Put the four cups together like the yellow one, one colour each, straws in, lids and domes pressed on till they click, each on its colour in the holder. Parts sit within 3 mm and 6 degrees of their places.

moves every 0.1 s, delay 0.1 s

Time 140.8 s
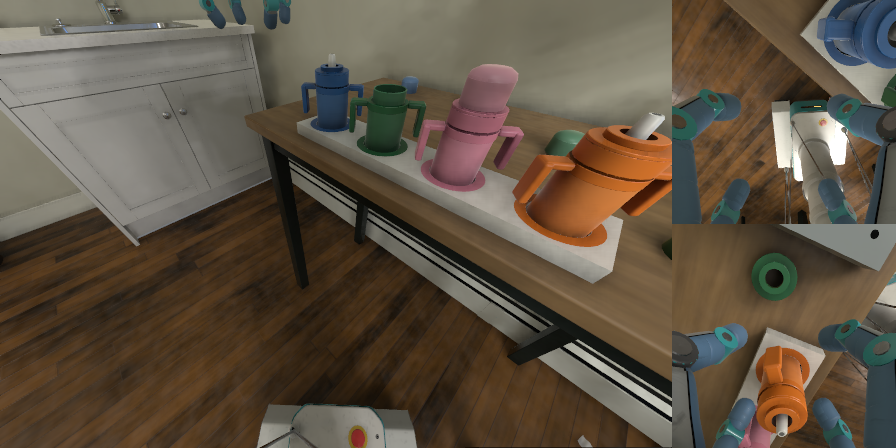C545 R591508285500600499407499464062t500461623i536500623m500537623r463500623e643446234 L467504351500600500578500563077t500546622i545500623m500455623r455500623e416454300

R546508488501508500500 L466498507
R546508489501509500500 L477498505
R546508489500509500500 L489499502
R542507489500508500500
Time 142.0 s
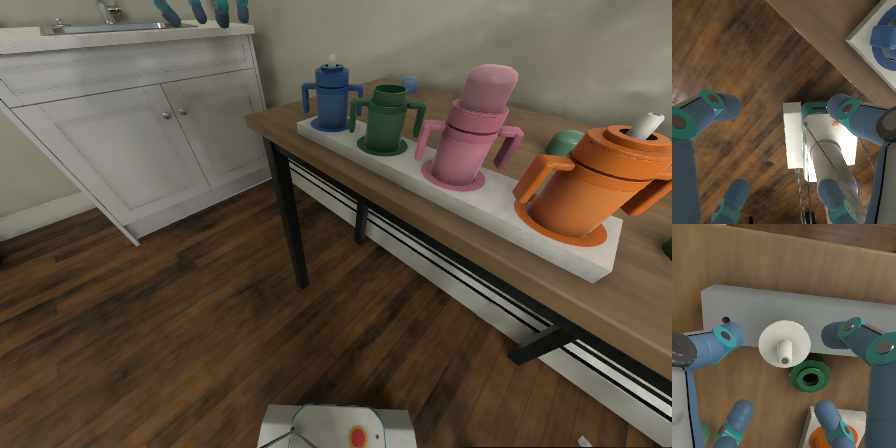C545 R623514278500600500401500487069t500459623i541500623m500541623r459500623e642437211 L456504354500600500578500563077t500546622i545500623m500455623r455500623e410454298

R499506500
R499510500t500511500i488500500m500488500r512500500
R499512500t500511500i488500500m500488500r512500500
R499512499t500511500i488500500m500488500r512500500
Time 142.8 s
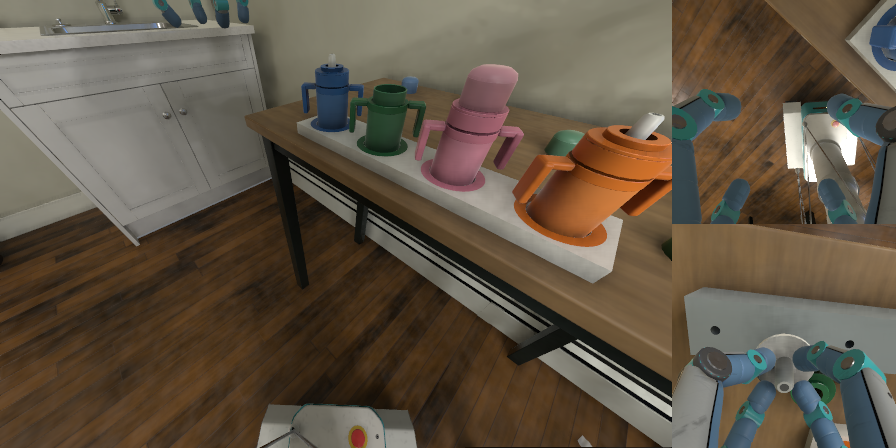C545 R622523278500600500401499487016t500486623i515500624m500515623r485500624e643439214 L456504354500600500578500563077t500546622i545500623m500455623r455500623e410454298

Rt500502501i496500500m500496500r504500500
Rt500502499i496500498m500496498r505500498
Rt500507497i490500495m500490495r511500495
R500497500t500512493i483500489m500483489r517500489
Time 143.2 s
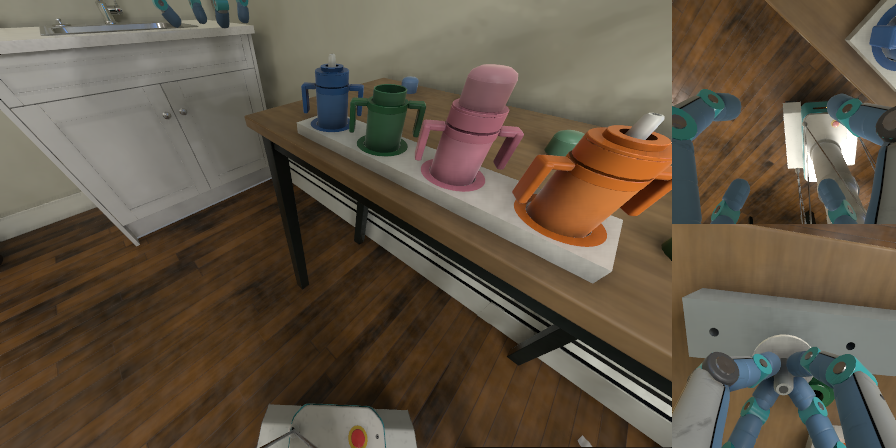C545 R622523278500600500401500487010t500488622i511500622m500511622r489500623e643439215 L456504354500600500578500563077t500546622i545500623m500455623r455500623e410454298

R500490500i482500489m500483489r518500489
R500481499i483500490m500484491r517500490
R499471498r516500490
R497463500
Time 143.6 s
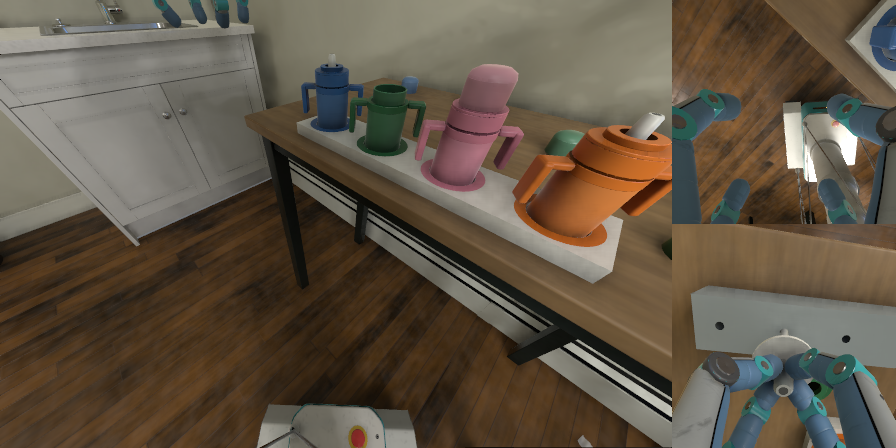C545 R622516278500600500401500487008t500489622i510500622m500510621r490500622e642437212 L456504354500600500578500563077t500546622i545500623m500455623r455500623e410454298

R487462507
R477465514
R467469520
R462472524
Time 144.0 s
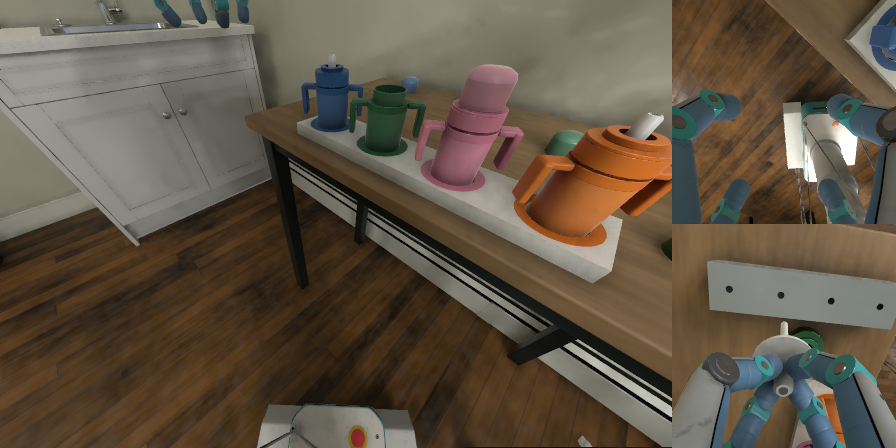C545 R613501284500600500401500487008t500489622i510500622m500510622r490500622e643439217 L456504354500600500578500563077t500546622i545500623m500455623r455500623e410454298

R459475526e502515549
R457478526500501500500e496512554
R456480526
R456482527
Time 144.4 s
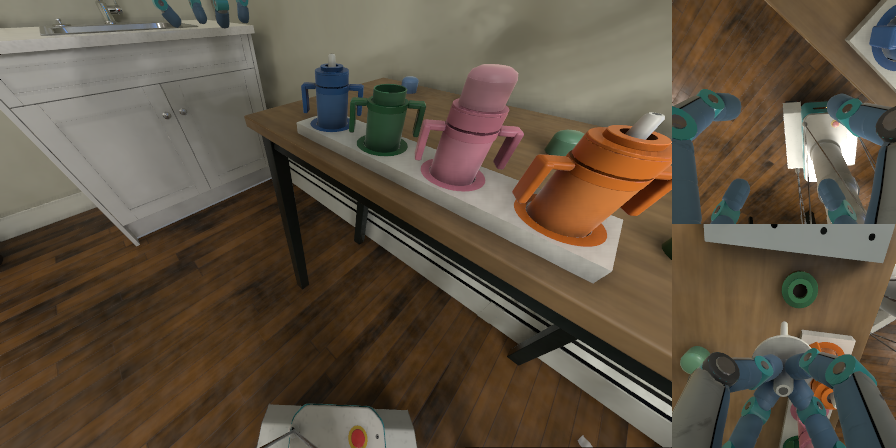C545 R594491295500600500401500488008t500489622i510500622m500510622r490500622e641444241 L456504354500600500578500563077t500546622i545500623m500455623r455500623e410454298

R456484528
R455485528
R455487527
R455489527e466496544
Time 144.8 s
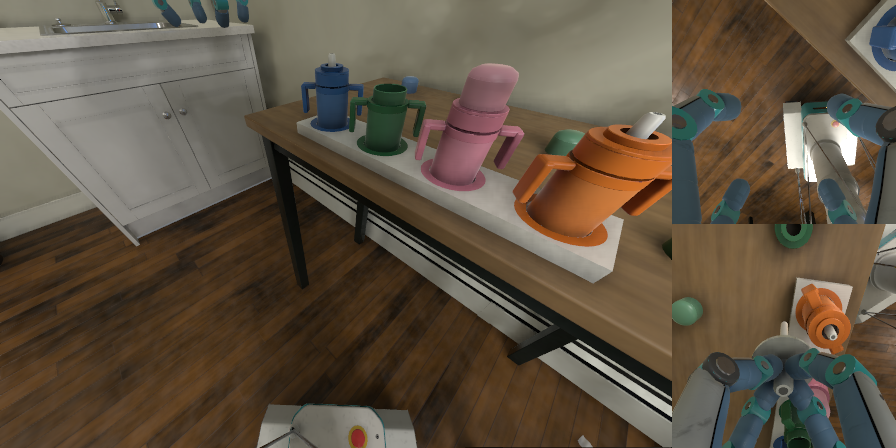C545 R574485308500600500401500488008t500489622i510500622m500510622r490500622e630447264 L456504354500600500578500563077t500546622i545500623m500455623r455500623e410454298

R454491528
R454492528500501500500
R454496528
R454499528
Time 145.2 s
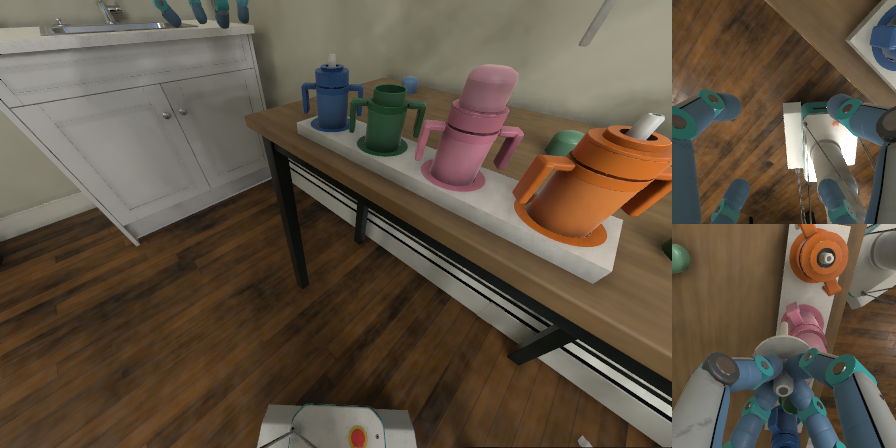C545 R553482321500600499401500489008t500489622i510500622m500510622r490500622e612446282 L456504354500600500578500563077t500546622i545500623m500455623r455500623e410454298

R454502528
R454506528
R456512527
R459519526
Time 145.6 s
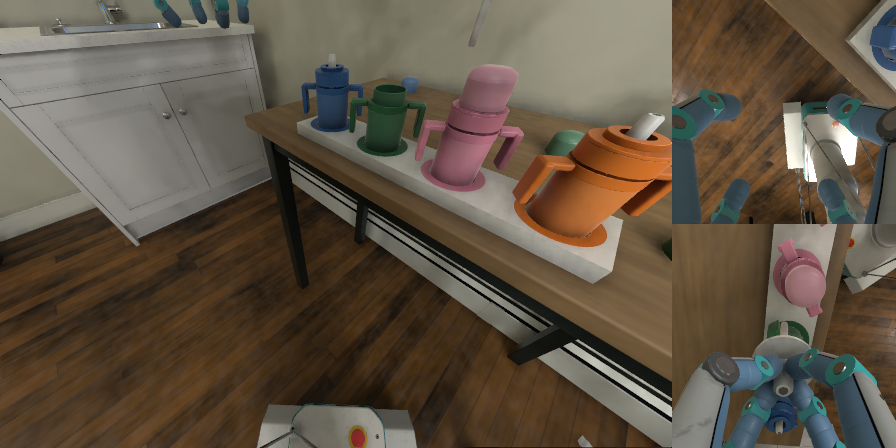C545 R533486333500600499401500489008t500489622i510500622m500510622r490500622e591447292 L456504354500600500578500563077t500546622i545500623m500455623r455500623e410454298

R464529523501501501500
R470538518e468517509
R481545511e481521506
R491546506e493525503
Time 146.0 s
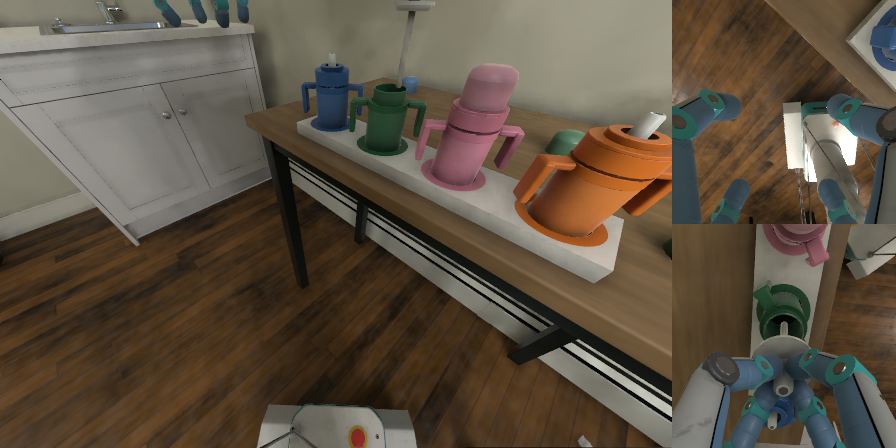C545 R520502342500600499401500490008t500489622i510500622m500510622r490500622e577455296 L456504353500600500578500563077t500546622i545500623m500455623r455500623e410454298

R497538502e498520502
R500527499
R500513498
hold
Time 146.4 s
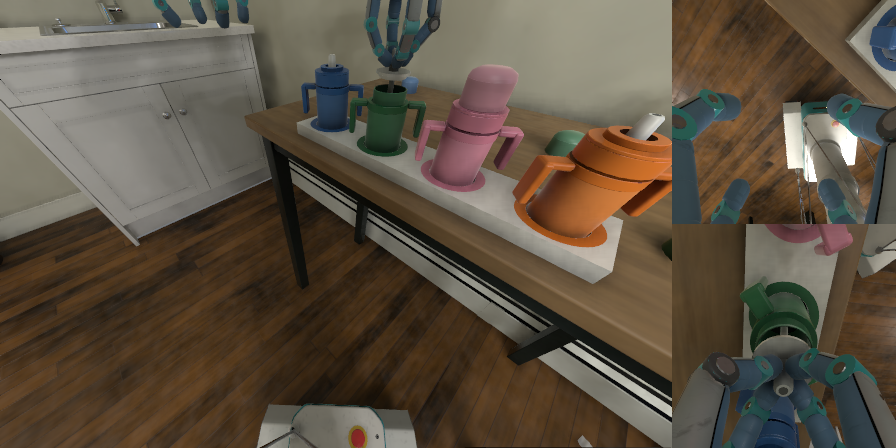C545 R519516342500600500401500490008t500489622i510500622m500510622r490500622e576462297 L456504354500600500578500563077t500546622i545500623m500455623r455500623e410454298

hold
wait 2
R500501500
R500504500
R499505499
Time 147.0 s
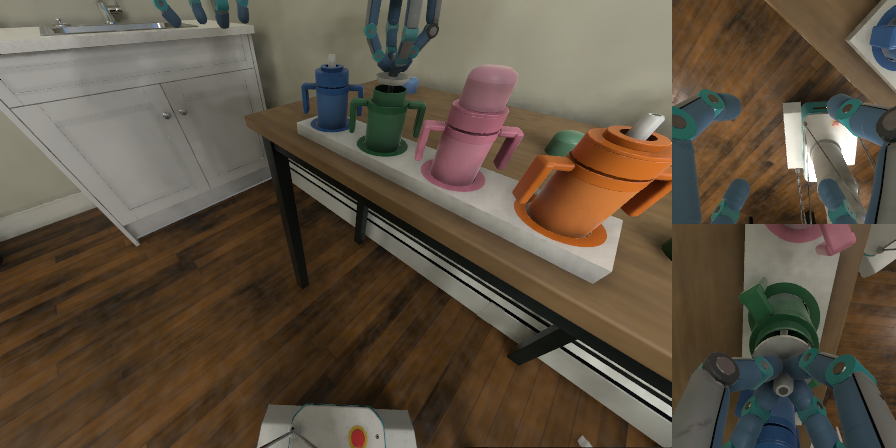C545 R519517342500600500401500490008t500489622i510500622m500510622r490500622e576462297 L456504354500600500578500563077t500546622i545500623m500455623r455500623e410454298

R500504499
R500505499
R500505499
hold
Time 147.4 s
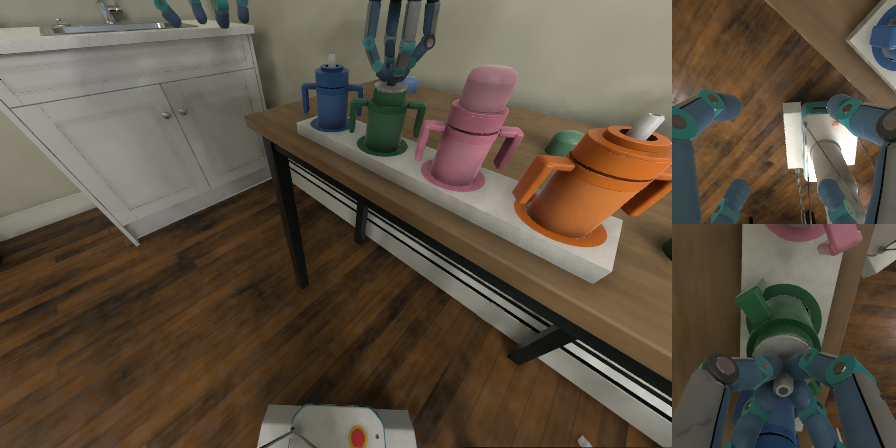C545 R519519342499600500401499490008t500489622i510500622m500510622r490500622e576464297 L456504354500600500578500563077t500546622i545500623m500455623r455500623e410454298

R500500499
hold
hold
Rt500505497i492500496m500492496r509500496
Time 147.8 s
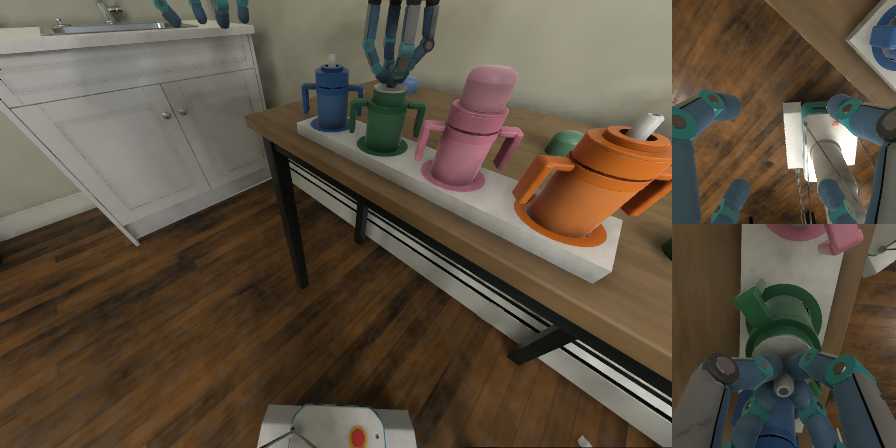C545 R519520342499600500401499490008t500489622i510500622m500510622r490500622e576464297 L456504354500600500578500563077t500546622i545500623m500455623r455500623e410454298

R500499500t500500501i499500500m500499500r501500500
Rt500498500i501500500m500501500r499500500
R500499499t500497500i503500500m500503500r497500500
R501498499t500496499i503500499m500504499r496500499
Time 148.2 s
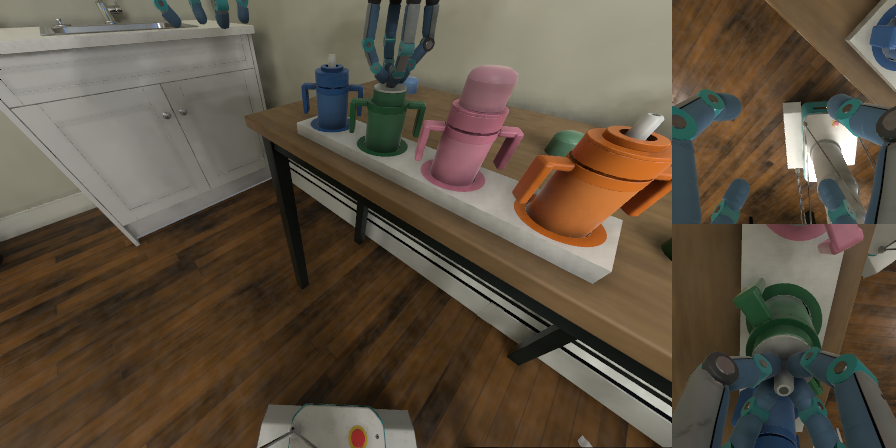C545 R519519342500600500401500490012t500487622i512500622m500512622r488500622e576464297 L456504354500600500578500563077t500546622i545500623m500455623r455500623e410454298

R501496499t500491500i509500500m500509500r491500500
R502487498t500484501i517500501m500518501r483500501
R506479498t500477501i524500501m500524501r476500501
R519476495t500477501i525500501m500525501r475500501
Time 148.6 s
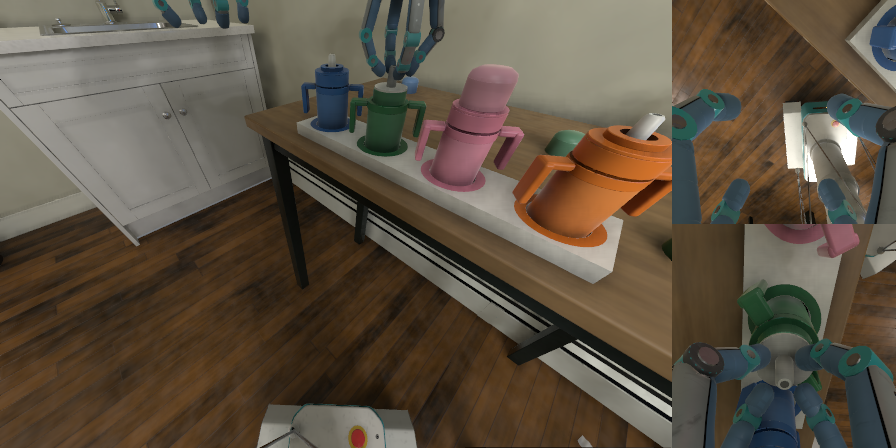C545 R520515342500600500401500490042t500472623i526500623m500526623r474500623e578462297 L456504354500600500578500563077t500546622i545500623m500455623r455500623e410454298

R534476492500499500500
R545478490
R550482489500499500500
R552485489500498500500e544490482
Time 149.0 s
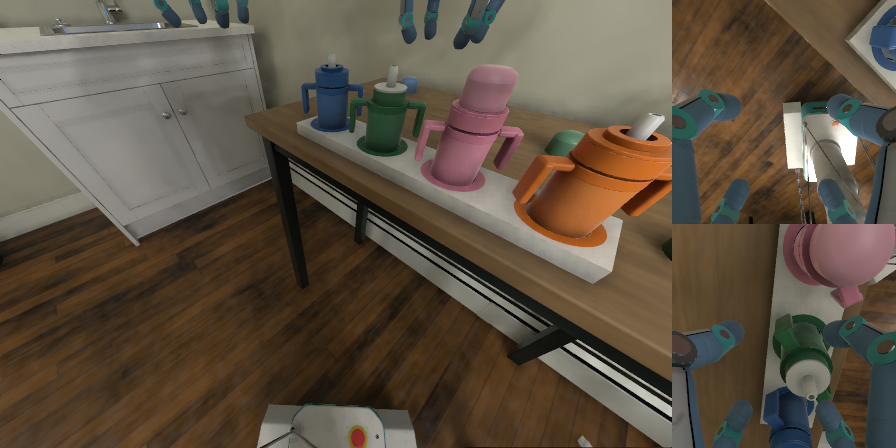C545 R538506339499600500401499489074t500456623i543500623m500543623r457500623e595458292 L456504354500600500578500563077t500546622i545500623m500455623r455500623e410454298

R552488489
R552489489500499499500
R552491489
R553491489500498500500
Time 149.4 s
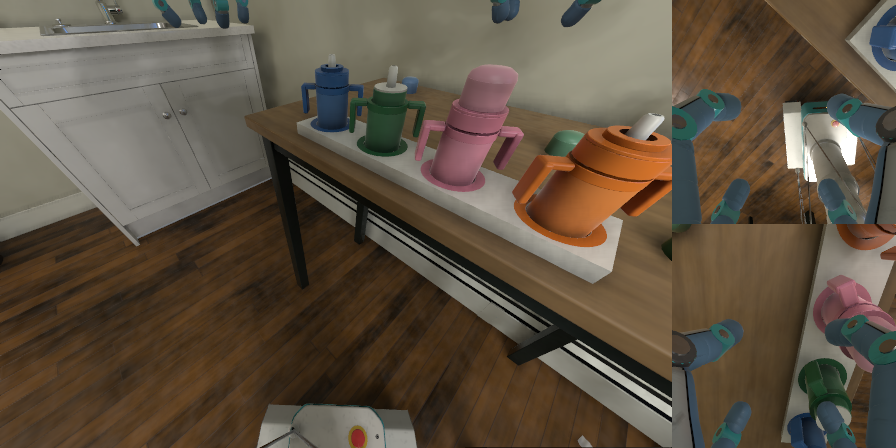C545 R562502334500600500401500487075t500456623i544500623m500544623r456500623e613455283 L456504354500600500578500563077t500546622i545500623m500455623r455500623e410454298

R553492489
R553493489500499500500
R553495489500499500500e527494471
R553496489500498500500
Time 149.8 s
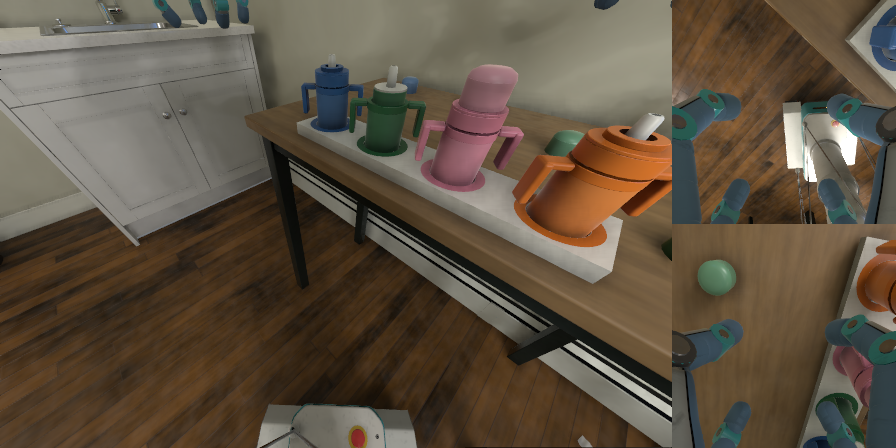C545 R586499330500600500401500484075t500456623i544500623m500544623r456500623e627453270 L456504354500600500578500563077t500546622i545500623m500455623r455500623e410454298

R553496489
R553496489500499500500
R553497489500499500500
R553499489
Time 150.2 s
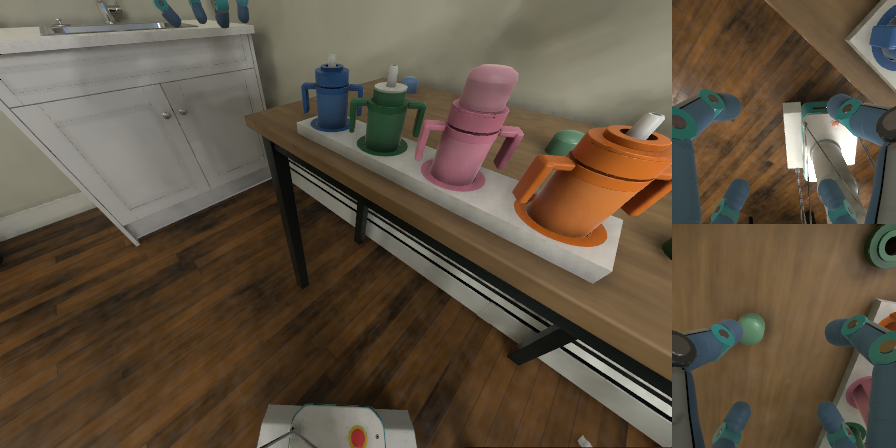C545 R609498326499600500402499482075t500456623i544500623m500544623r456500623e636452258 L456504354500600500578500563077t500546622i545500623m500455623r455500623e410454298

R554500489500499499500
R553501489500498499500
R553503489e507496483
R553504489500499500500
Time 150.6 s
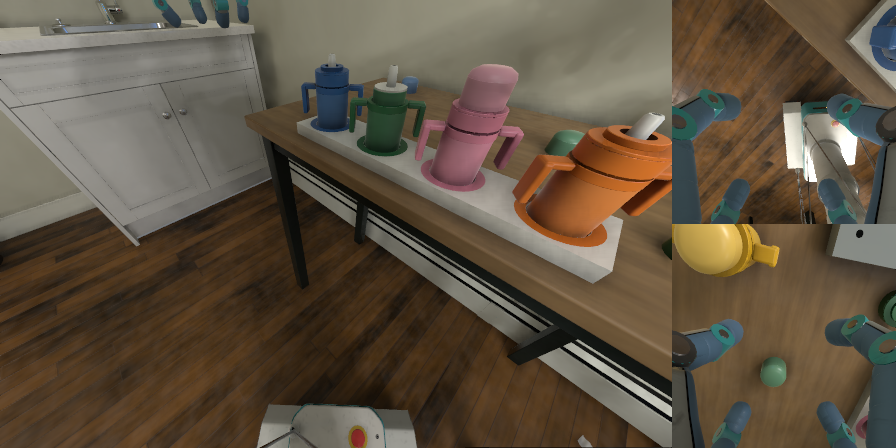C545 R633500321500600500402500480075t500456623i544500623m500544623r456500623e640451249 L456504354500600500578500563077t500546622i545500623m500455623r455500623e410454298

R553505490501498500500
R552509490
R551512490500499500500
R550517490500499500500
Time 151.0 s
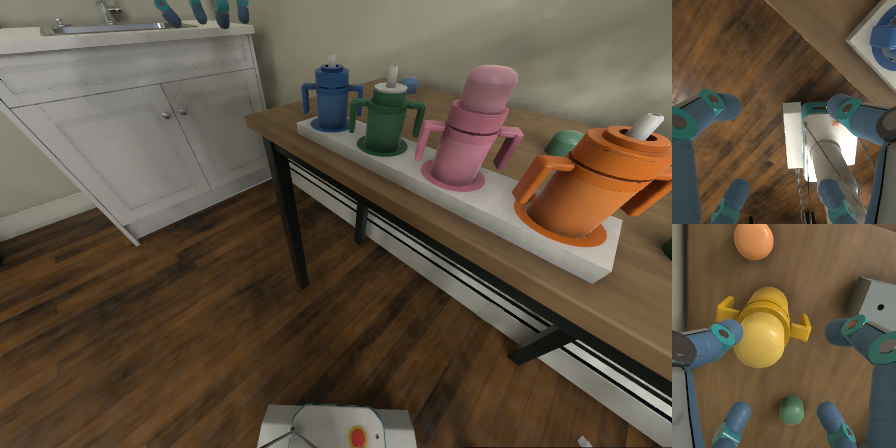C545 R657504317499600500402499478075t500456623i544500623m500544623r456500623e641453246 L456504354500600500578500563077t500546622i545500623m500455623r455500623e410454298

R546522491500498499500
R537527493
R526533495501499499500
R513540497
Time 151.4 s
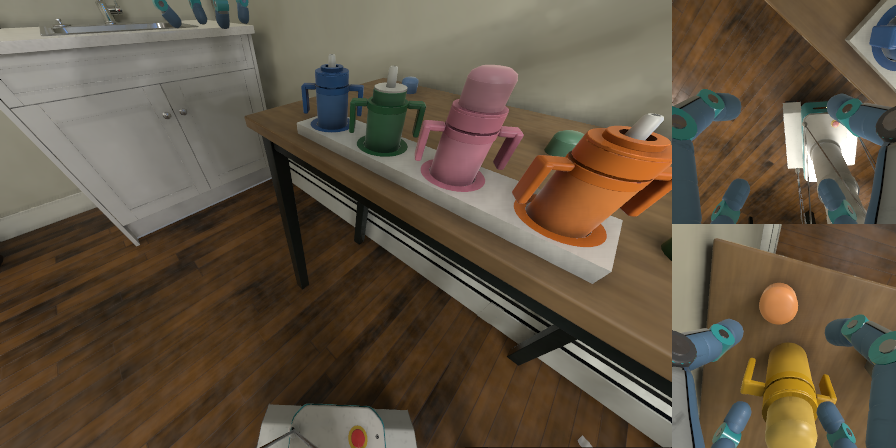C545 R673517314500600500403500476075t500456623i544500623m500544623r456500623e641459249 L456504354500600500578500563077t500546622i545500623m500455623r455500623e410454298

R504544499
R501537500e499514506
R500525500
R499512499500500500500
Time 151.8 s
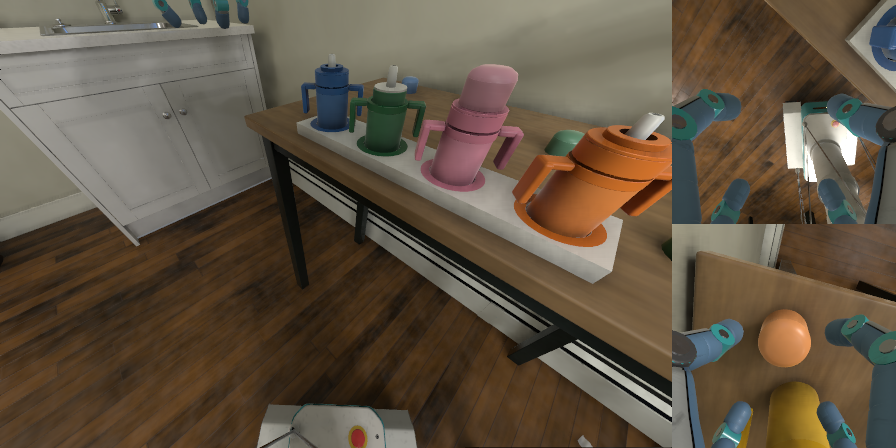C545 R674533314500600500403500476075t500456623i544500623m500544623r456500623e641465250 L456504354500600500578500563077t500546622i545500623m500455623r455500623e410454298

hold
hold
hold
hold
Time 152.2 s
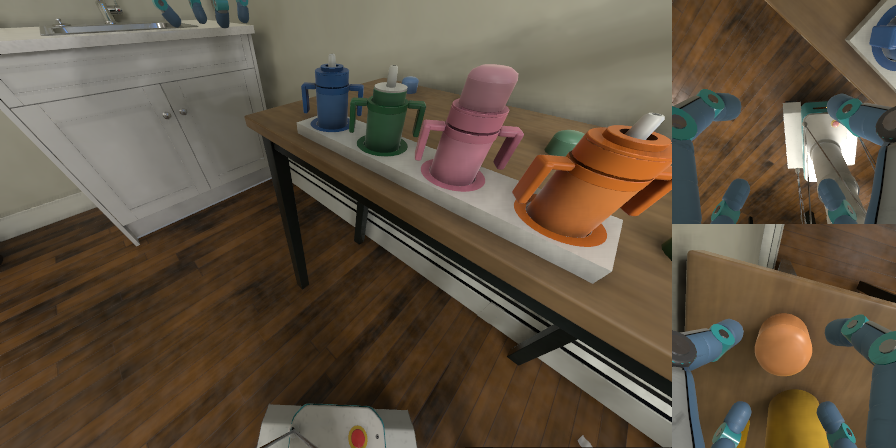C545 R674534314500600500403500476075t500456623i544500623m500544623r456500623e641466251 L456504354500600500578500563077t500546622i545500623m500455623r455500623e410454298

R501502500t500504500i496500500m500496500r504500500
R501506499t500505500i495500500m500495500r505500500
R500510499t500505500i495500500r505500500
R500512499t500505500i495500500m500495500r505500500
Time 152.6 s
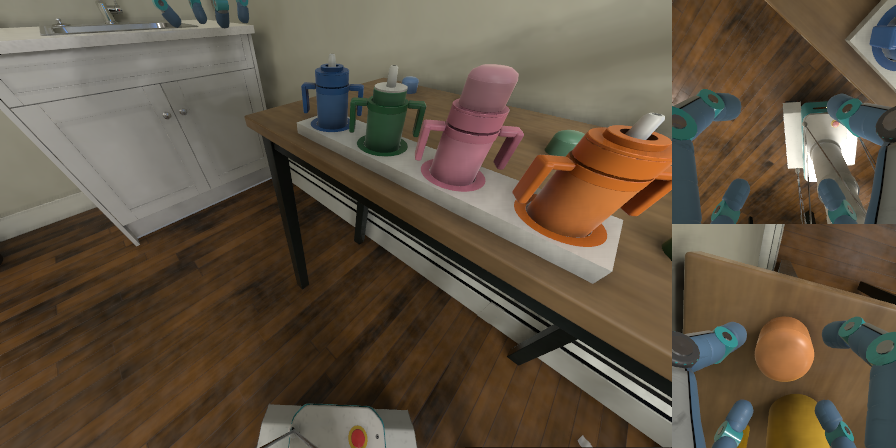C545 R674537314500600500403500476067t500460623i540500623m500540623r460500623e640468251 L456504354500600500578500563077t500546622i545500623m500455623r455500623e410454298

R501513499t500505500i495500500m500495500r505500500
R501513499t500505500i495500500m500495500r505500500
R500510500t500506500i495500500m500495500r505500500
R499507500t500506500i495500500m500495500r505500500
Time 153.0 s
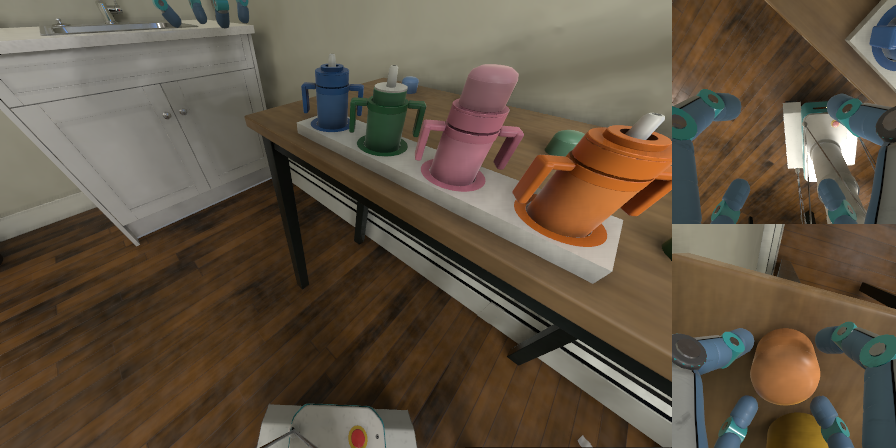C545 R675543314500600500403500476056t500466623i535500623m500535623r465500623e639471253 L456504354500600500578500563077t500546622i545500623m500455623r455500623e410454298

R500504499t500506500i495500500m500495500r505500500
R500502499t500506500i495500500m500495500r505500500
Rt500506500i495500500m500495500r505500500
Rt500503500i495500500m500498500r505500500
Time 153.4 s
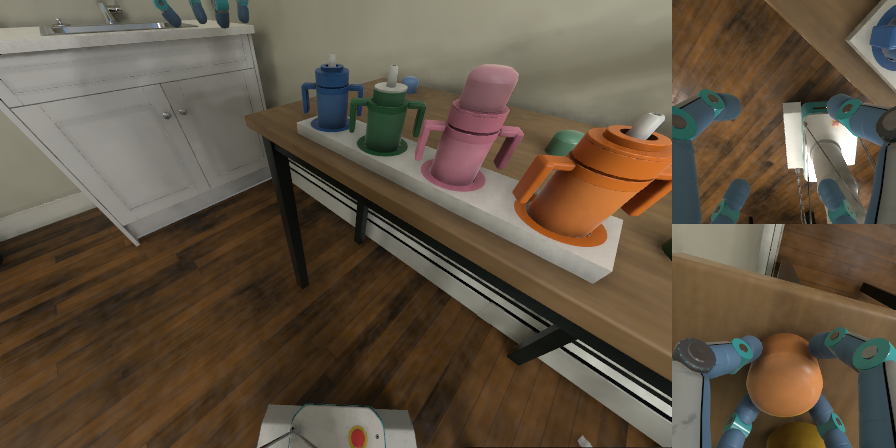C545 R675545314500600500403500476045t500472624i530500623m500531623r470500623e639472253 L456504354500600500578500563077t500546622i545500623m500455623r455500623e410454298

Rt500500499i495500500m500501500r501500500
Rt500507497i492500497m500491497r509500497
R500498499t500518492i478500490m500476490r523500490
R500492499t500527487i466500481m500464481r535500480
R500483499t500527486i465500479m500462479r537500478
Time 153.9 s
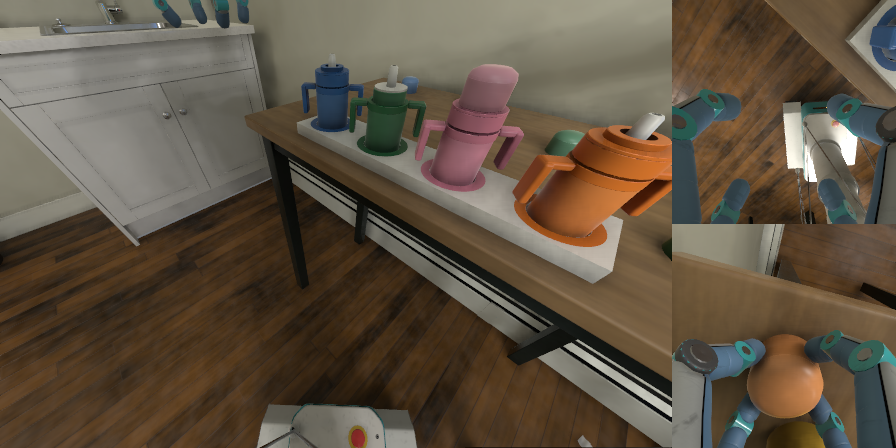C545 R675544314500600500403500476041t500475623i527500622m500529622r472500623e639471252 L456504354500600500578501563077t500546622i545500623m500455623r455500623e410454298

R500470499m500463479
R500459498
R499452498r535500479
R498450498
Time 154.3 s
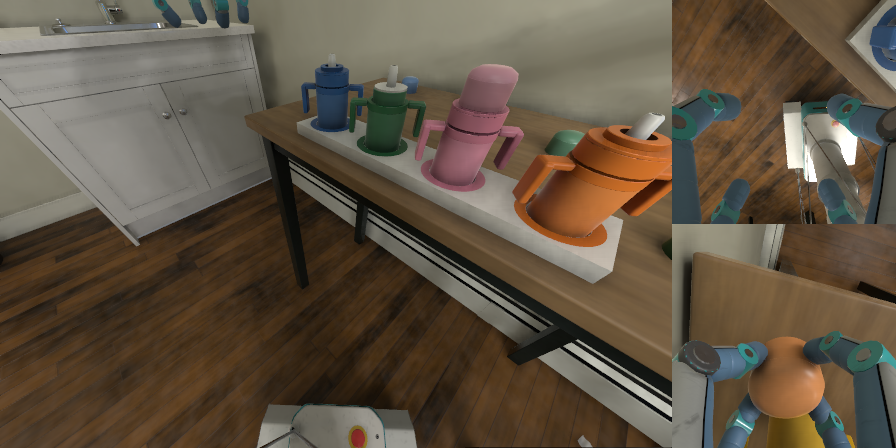C545 R675528314500600500403500476039t500476622i526500622m500529622r473500622e641464250 L456504354500600500578500563077t500546622i545500623m500455623r455500623e410454298

R494452498
R487456497e502478491
R475463494e504477485
R463469492
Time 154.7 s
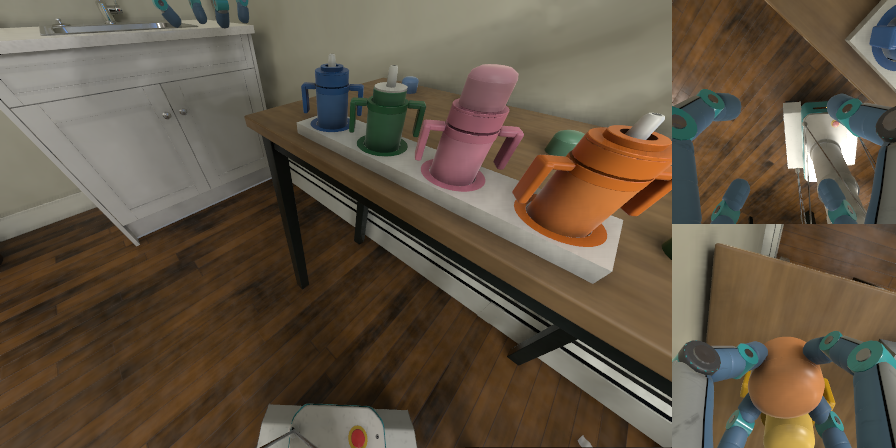C545 R668509313500600500403500476039t500476622i526500622m500529622r473500622e642454244 L456504354500600500578501563077t500546622i545500623m500455623r455500623e410454298

R456476491
R453482492
R450487492
R449490491499500501500
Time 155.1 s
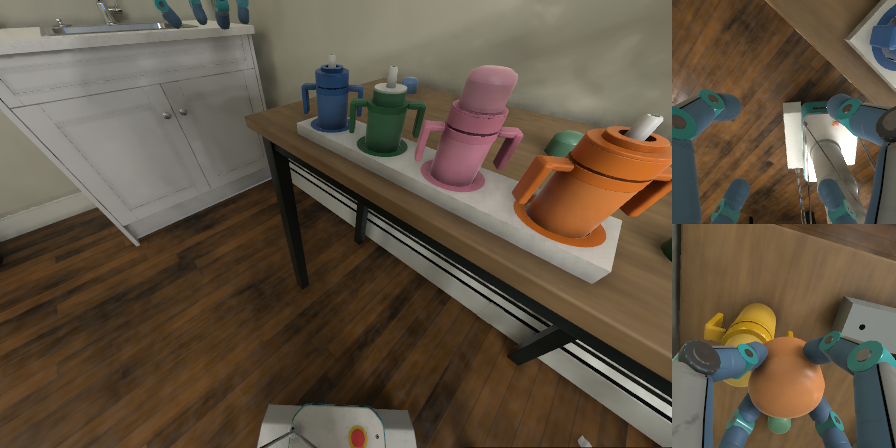C545 R648501309500600501403500476039t500476622i526500622m500529622r473500622e643448236 L456504354500600499578501563077t500546622i545500623m500455623r455500623e410455298

R449493491
R450495491
R449497491
R449499491500500500500
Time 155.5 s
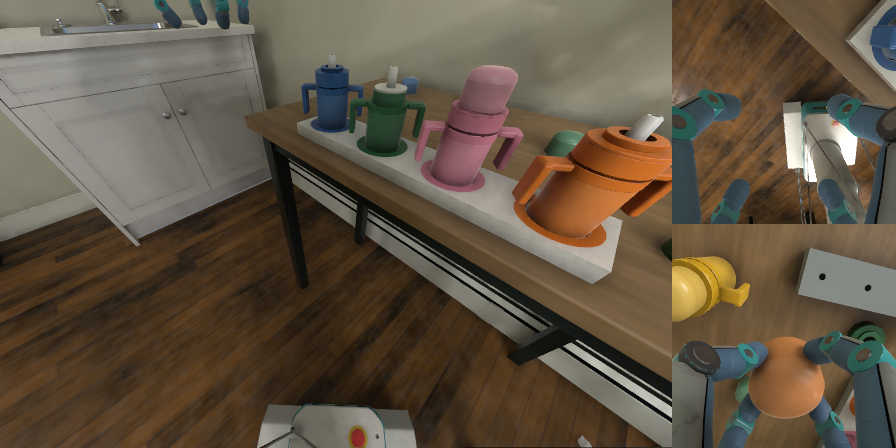C545 R625499306500600500403500476039t500476622i526500622m500529622r473500622e643447235 L456504354500600500578501563077t500546622i545500623m500455623r455500623e410454298

R449501492
R450502491t500524487i466501480r535501479e496500514
R450502491i466501479r535501479
R450503491i466501479r535501479
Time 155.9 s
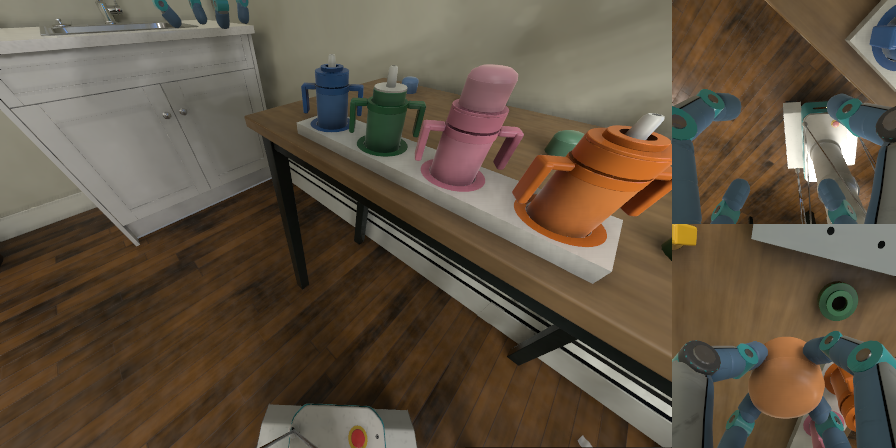C545 R603500302500600500403500476039t500476622i526500622m500529622r473500622e642447240 L456504354500600500578501563077t500546622i545500623m500455623r455500623e410454298

R449506492i466502479r535502479
R450507492499500500500i466502480r535502479
R450508492i466502480m499463479r535502479
R452510492i466502480m499463479r535502479e484507534
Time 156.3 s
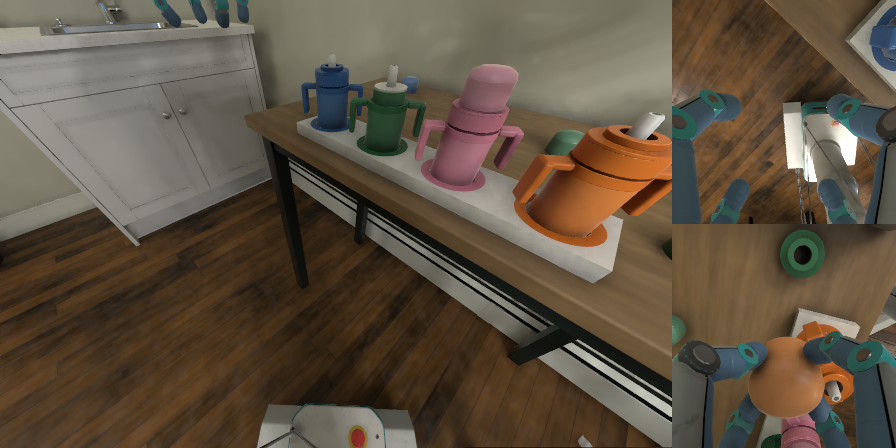C545 R580503299500600500403500476039t500476622i526500622m500529622r473500622e638451254 L456504354500600500578500563077t500546622i545500623m500455623r455500623e410454298

R457512492i466502480m499463479r535502479
R464513494i466502480m499463479r535502479
R478515496i466502480m499463479r535502479
R491515498i466502480m499463479r535502479
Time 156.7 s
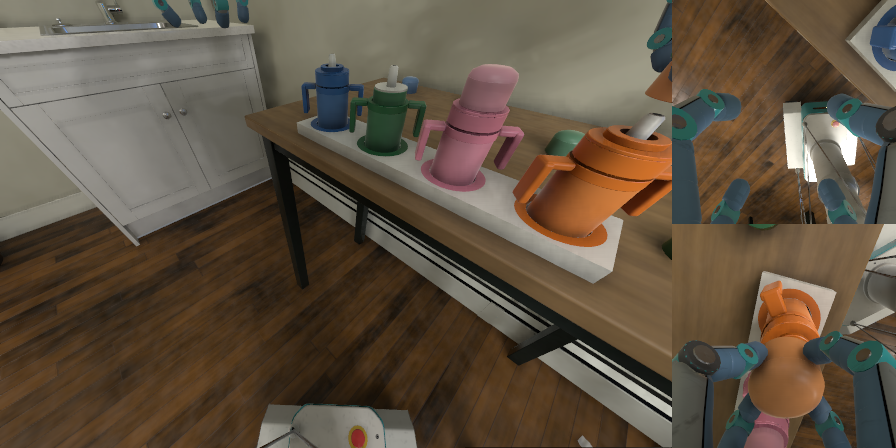C545 R565510296500600500403500476040t500476622i526500622m500529622r473500622e631455265 L456504354500600500578500563077t500546622i545500623m500455623r455500623e410454298

R498509498i466502479m499464479r535502479
Ri466502479m499463479r535502479
Ri466502479m499463479r535502479
Ri466502479m499463479r536502479
Ri466502479m499463479r536502479
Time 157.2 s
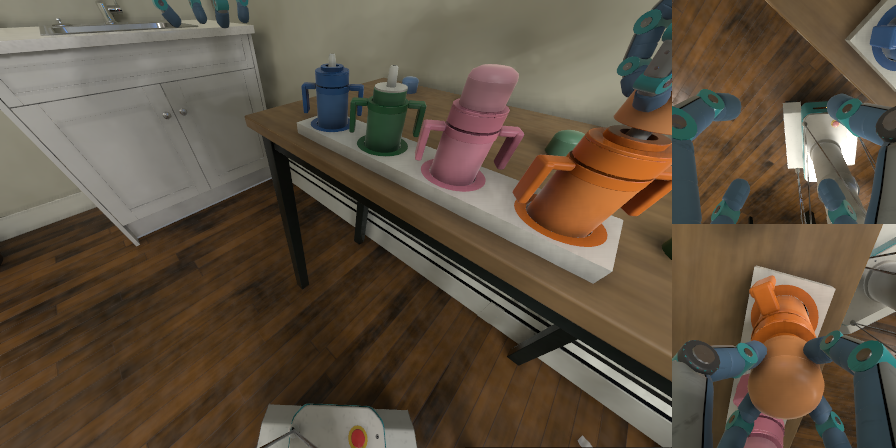C545 R564512296500600500403500476041t500475623i526500622m500529622r473500622e631456266 L456504354500600500578500563077t500546622i545500623m500455623r455500623e410454298

Ri466502479m499463479r535502479
Ri466503479m499463479r536503479
R501499499i466503479m499463479r536503479
Ri466503480m499463479r536503479
Ri466503480m499463479r536503479
Ri466503480m499463479r536503479
Ri466503480m499463479r536503479
R498500500499500497500i466503479m499463478r536503478
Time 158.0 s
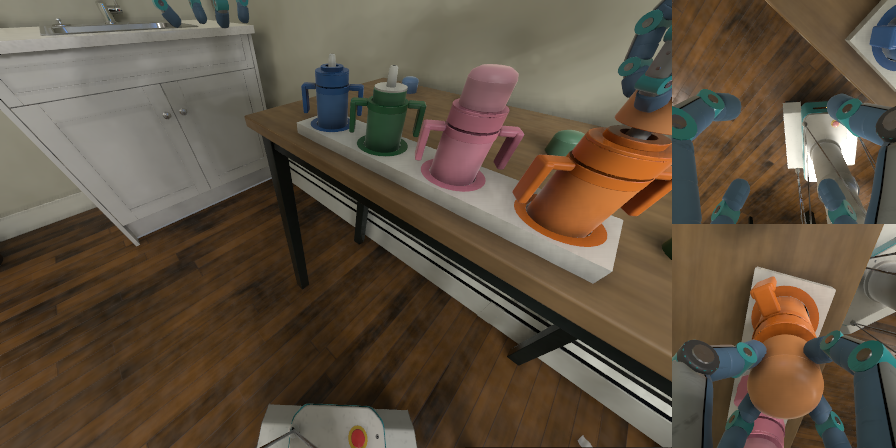C545 R564512296500600500403500476041t500475623i527500622m500529622r473500622e631456266 L456504354500600500578500563077t500546622i545500623m500455623r455500623e410454298

R495502502496500492500i466503479m499463478r536503478
R495504503495500491500i466503480m499463479r536503479
R497504502496500495500i466503480m499463479r536503479
R500502499i466503480m499463479r536503479
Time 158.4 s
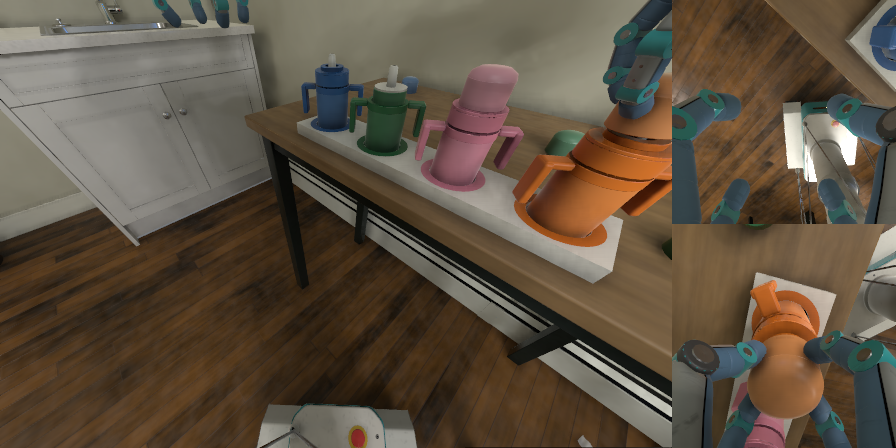C545 R563514297509599494403508476041t500475623i527500622m500529622r473500622e626458272 L456504354500600500578500563077t500546622i545500623m500455623r455500623e410454298

R502501497i466503479m499463478r536503478
R502500498i466503479m499463478r536503478
R502500498501500501500i466503479m499463478r536503478
R503500498503500504500i466503480m499463479r536503479
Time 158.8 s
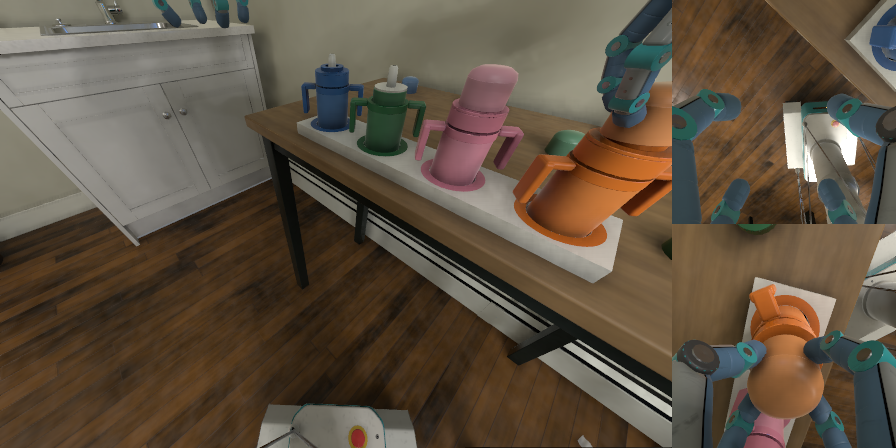C545 R564515296509599493403507476041t500475623i527500622m500529622r473500622e626458272 L456504354500600500578500563077t500546622i545500623m500455623r455500623e410454298

R503500498505500508500i466503480m499463479r536503479
R501500498505500508500i466503480m499463479r536503479
R500500498503500504500i466503479m499463478r536503478
Ri466503479m499463478r536503478
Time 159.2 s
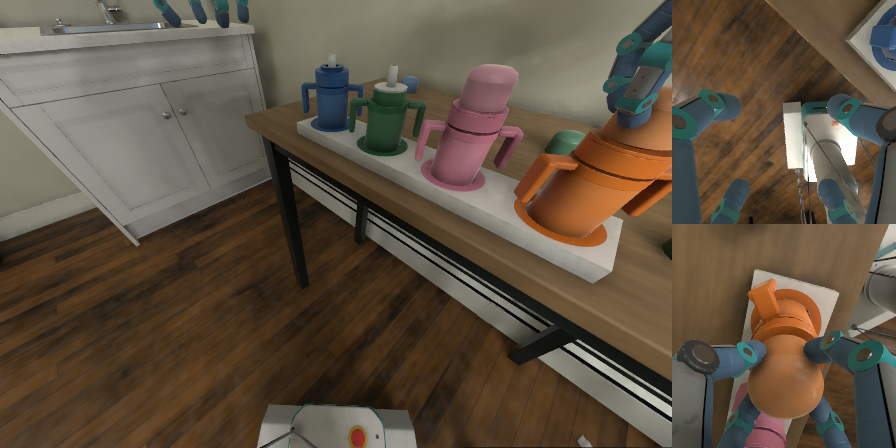C545 R564516296500600500403500476041t500475623i527500622m500529622r473500622e631458266 L456504354500600500578500563077t500546622i545500623m500455623r455500623e410454298

Ri466503480m499463479r536503479
Ri466503480m499463479r536503479
R500501499i466503480m499463479r536503479
R499505500i466503480m499463479r536503479
R500508500i466503480m499463479r536503479
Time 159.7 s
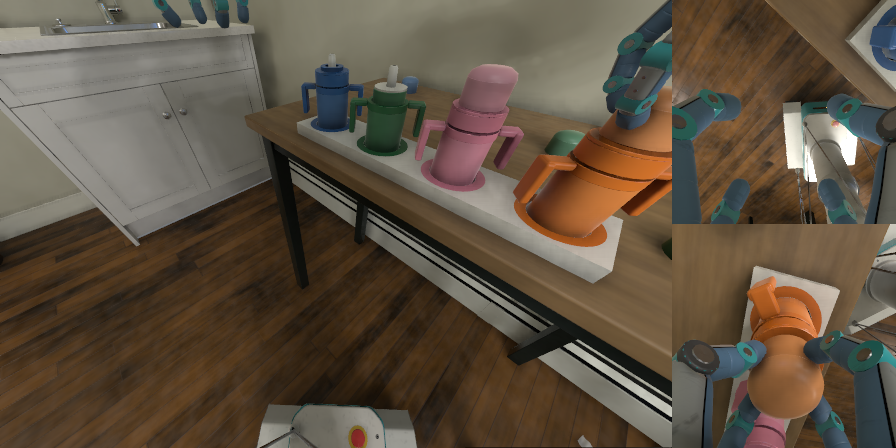C545 R564516296499600500403500476041t500475623i527500622m500529622r473500622e631458267 L456504354500600500578500563077t500546622i545500623m500455623r455500623e410454298

R500511500i466503480m499463479r536503479
R500512499t500526485
hold
R501508499
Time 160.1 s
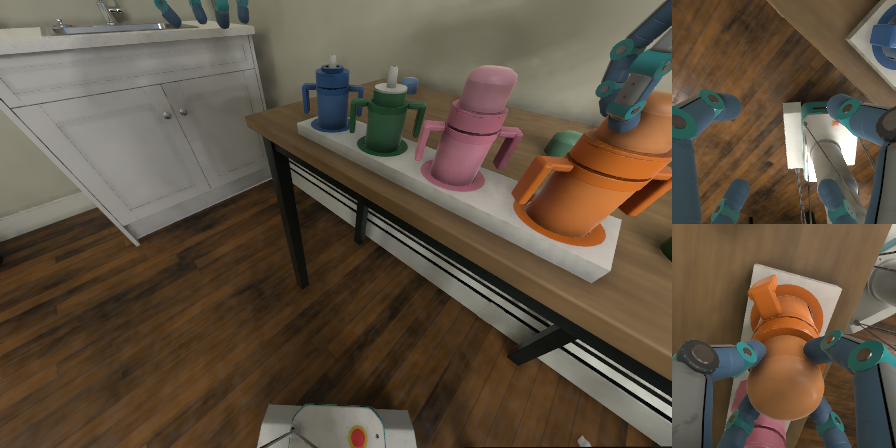C545 R564517297499600501403500476041t500475622i527500622m500529622r473500622e631459267 L456504354500600500578500563077t500546622i545500623m500455623r455500623e410455299

R501503499
R501499499
R501496500
R500494499
